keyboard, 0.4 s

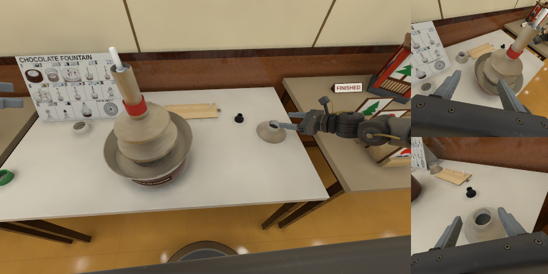R 347 531 514, -65 49 59, 67 0 74, 73. L -449 252 324, 56 57 60, 73 0 -68, 73. Base. Camera 641, 0 78 62, 100 0 0

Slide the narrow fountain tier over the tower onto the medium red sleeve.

R> a6 f13 w5
